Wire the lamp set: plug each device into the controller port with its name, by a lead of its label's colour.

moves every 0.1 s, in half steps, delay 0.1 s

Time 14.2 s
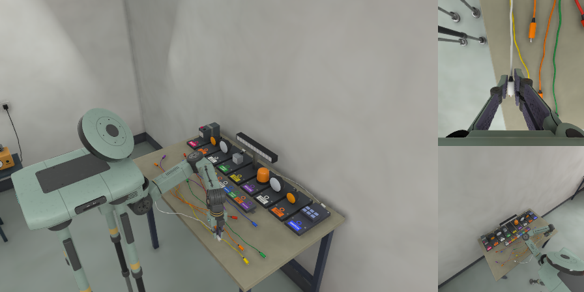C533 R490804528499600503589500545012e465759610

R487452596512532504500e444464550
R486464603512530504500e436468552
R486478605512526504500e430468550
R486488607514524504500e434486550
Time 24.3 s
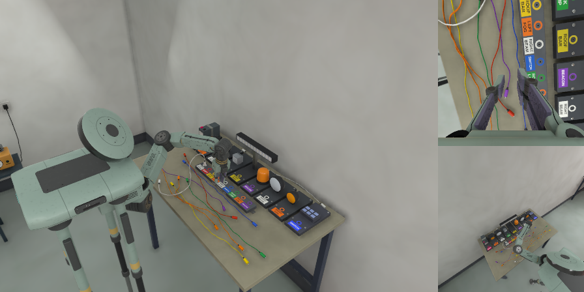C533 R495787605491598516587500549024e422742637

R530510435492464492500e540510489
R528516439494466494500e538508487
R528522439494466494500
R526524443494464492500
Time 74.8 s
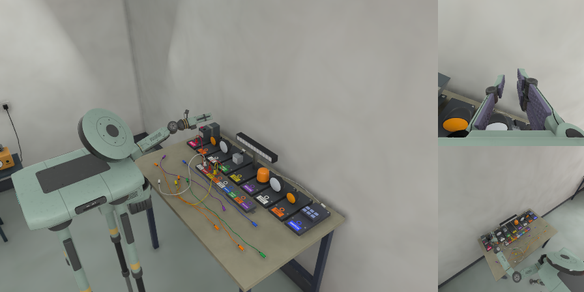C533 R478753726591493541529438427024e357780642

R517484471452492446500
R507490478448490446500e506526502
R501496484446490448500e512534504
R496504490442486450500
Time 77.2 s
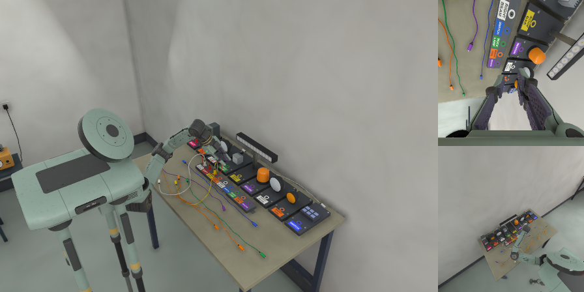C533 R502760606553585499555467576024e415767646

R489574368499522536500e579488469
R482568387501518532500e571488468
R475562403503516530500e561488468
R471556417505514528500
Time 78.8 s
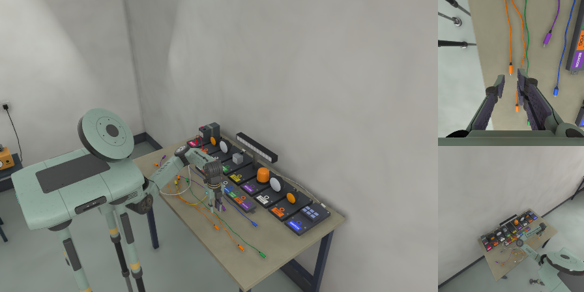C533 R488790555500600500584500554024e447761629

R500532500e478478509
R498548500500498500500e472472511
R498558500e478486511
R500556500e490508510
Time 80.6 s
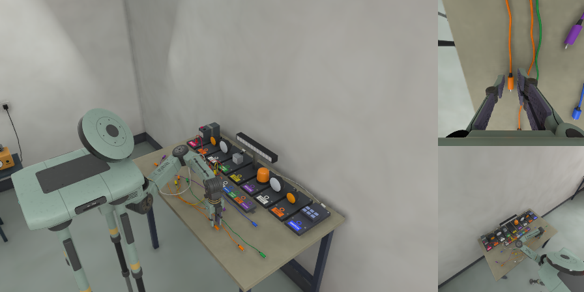C533 R488816555500600500584500554024e443764633

R500518500e498502502
R500510500
R500504500
hold
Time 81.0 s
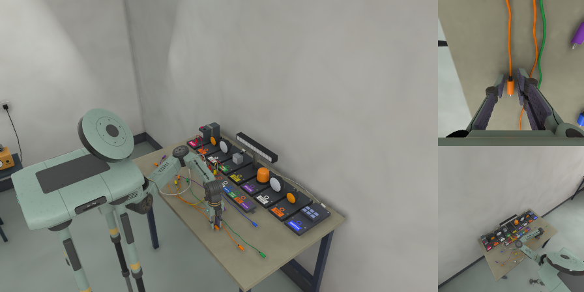C533 R488819555500600500584500554024e443765633

R498500500500500500476
hold
R500500500
hold
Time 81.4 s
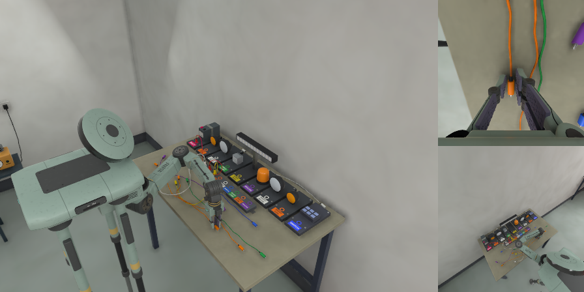C533 R488819555500600500584500554018e443765633

hold
hold
hold
hold
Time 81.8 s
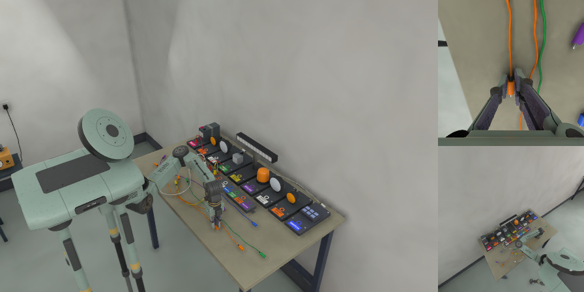C533 R488819555500600500584500554012e443765633

R500484510
R501466518502504500500
R501454524502514500500
R503450530506524502500
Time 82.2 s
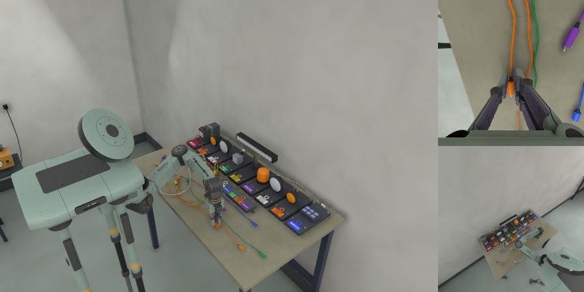C533 R488814558500600501586500552012e442764634

R503452536508532504500e486468500
R503452540510534506500e476442499
R504452548510536504500e474448499
R504454556512536504500e476472505
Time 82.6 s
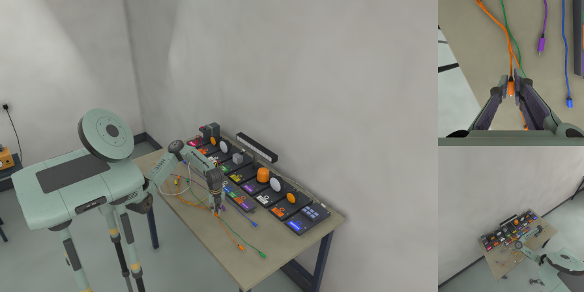C533 R489805565498600506594500533012e438757634

R504460564514536504500e472474505
R504466570516536501500e460458503
R505472574518534501500e458464505
R505476580520534499500e458482511
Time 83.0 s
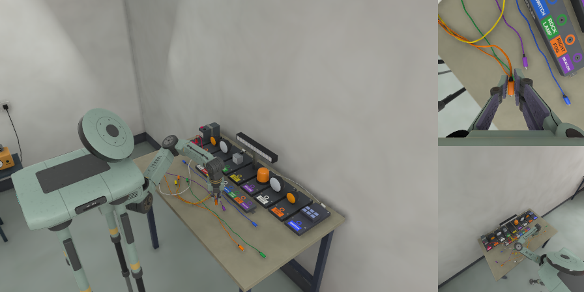C533 R490795580500598517600500503012e431749635

R505482586522532497500e457496516
R503488592524532497500e453500518
R501492592524530497500e449502518
R501492596526528493500e441506520
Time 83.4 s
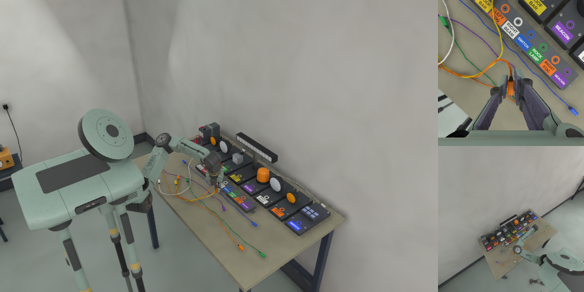C533 R491792600507594532598500479012e421747639

R501494596528526491500e437506518
R501494596530524489500e432504514
R503498596532522487500e432508512
R503504596532520487500e428514512
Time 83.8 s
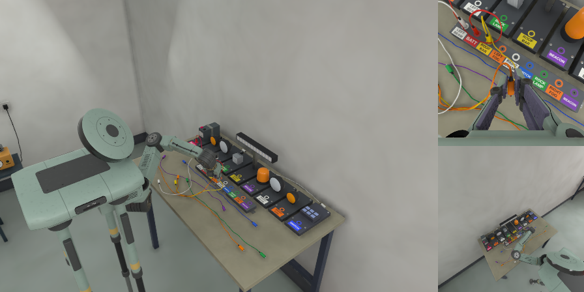C533 R491790621521585549592500461012e407748643

R507512594529518485500e430522512
R509522590529518483500e435546516
R513534578529516483500e450552514
R516544563527514483500
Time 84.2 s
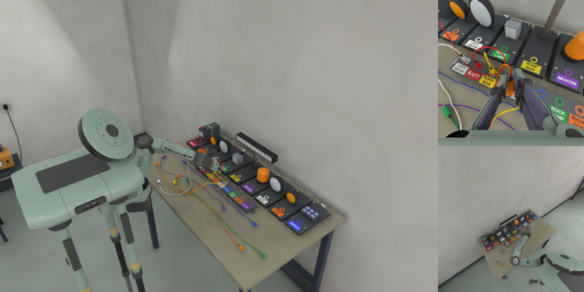C533 R492793639535571561587500450012e392754646

R518548545520510487500
R517546531512506492500
R513536520
R508526512
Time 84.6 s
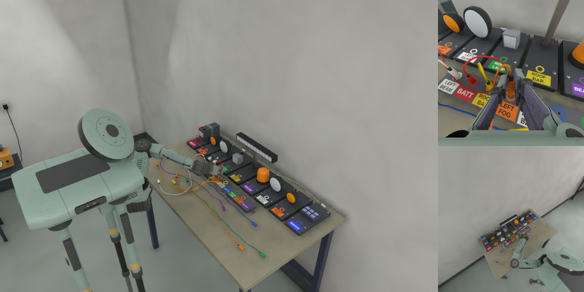C533 R496802650546558568583501444012e387763648

R504512504
hold
hold
hold
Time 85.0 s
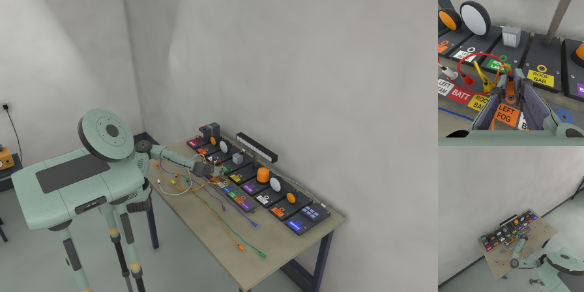C533 R497806651546557568582500443012e387765648

hold
hold
hold
R502508502
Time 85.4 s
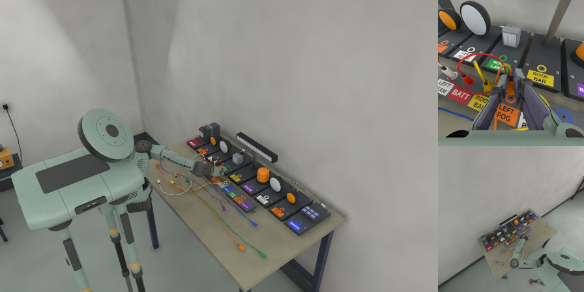C533 R497806651546557568582500443012e387765648

R504514502
R502516502
R500514500
R500512498
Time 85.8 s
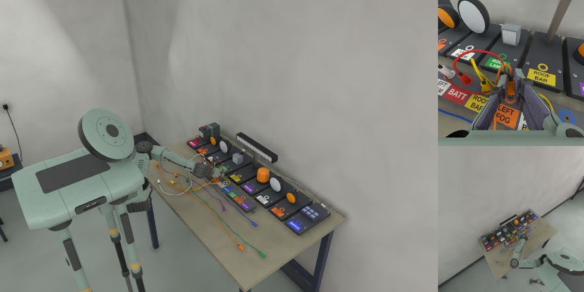C533 R497808652546557568582500443012e387766648

R500510498
R498508498
R496508496
R494508492
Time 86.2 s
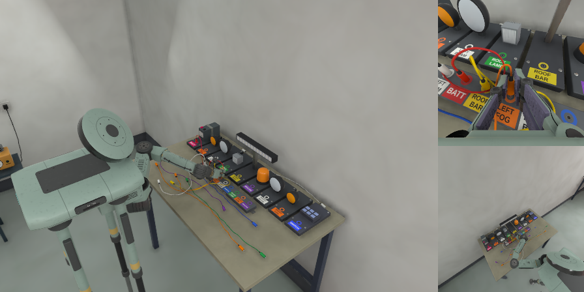C533 R497809651546557568582500443012e387767649

R492506488
R489506484
R489508482
R489508484
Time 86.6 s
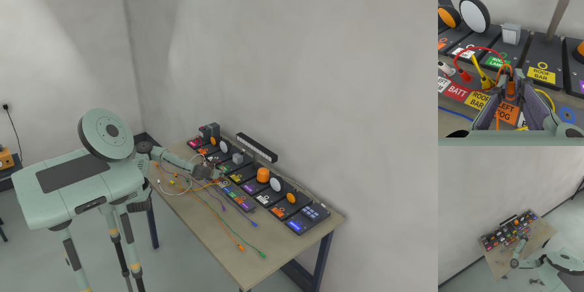C533 R497809650547555569583500444012e387767649

R490510486
R492510490
R494510492
hold
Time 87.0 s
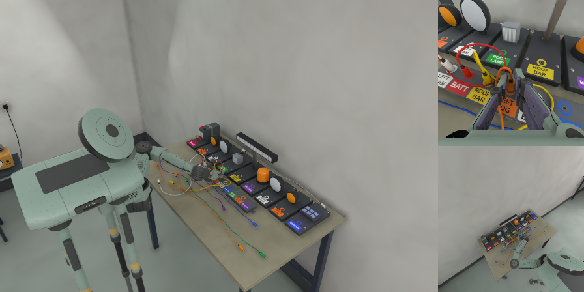C533 R495809648547556568582500443012e387767648

hold
hold
R500514500
R500518500
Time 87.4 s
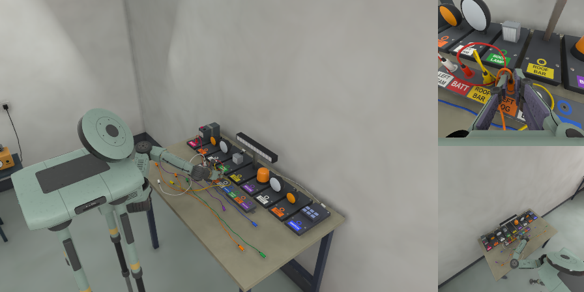C533 R495809648547556568582500443012e387767648

R500520500
R500522500
R500522500
hold
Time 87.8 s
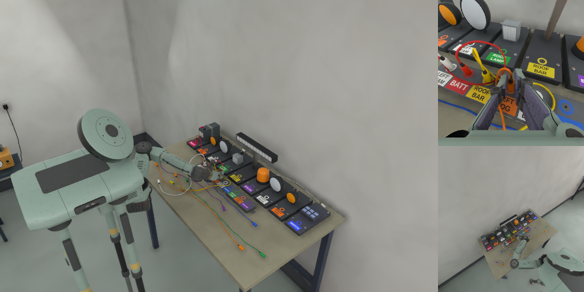C533 R495810648547555569583500444012e387767649

hold
R500514500
R500508500
R500502500
R500496500
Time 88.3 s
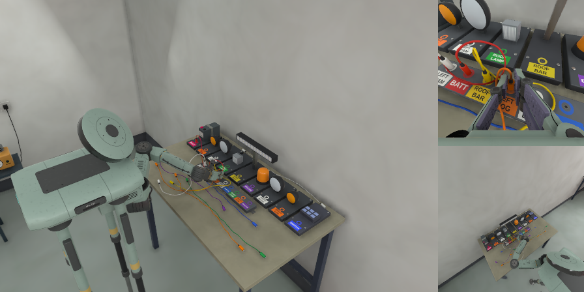C533 R495810648547556568583500444012e387767649

hold
hold
R500496500500500498512
hold
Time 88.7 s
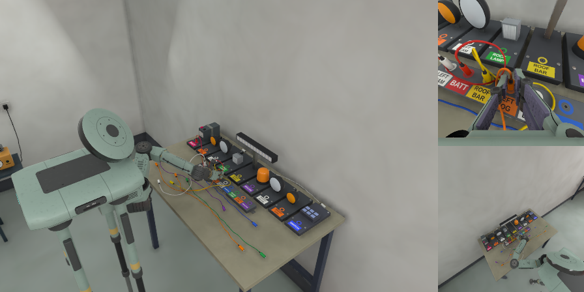C533 R495810648546558567582500443012e387767648

hold
hold
R500496500502500500500
hold
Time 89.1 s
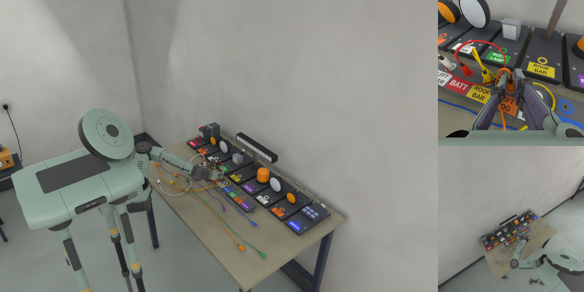C533 R495809648546557567582500443014e386767648

hold
hold
hold
hold
R492490488
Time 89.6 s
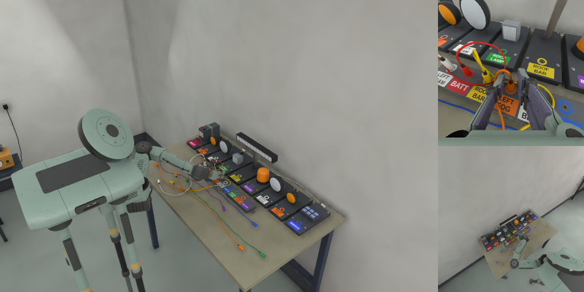C533 R495809648546557568582500443024e387767648

R483476475
R477458465496498502500
R475444463490496506500
R481438463480492513500
